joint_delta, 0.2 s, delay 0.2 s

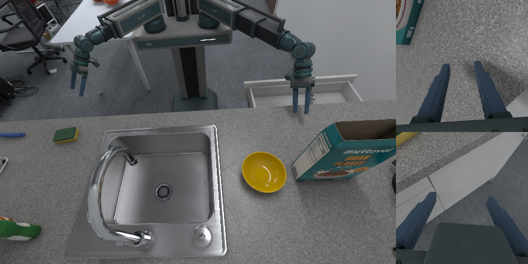R joints 40 4 23 0 -48 0, 498 -551 217, 51 -44 -74, -65 -76 0, 80. L joints 34 101 115 21 -57 85, 710 530 207, 63 6 -78, -62 -56 -54, 37. Torso joints 664. Camera 1213 125 836, -55 -6 -83, 1 100 -7

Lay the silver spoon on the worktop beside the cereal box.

L580500500543457583497
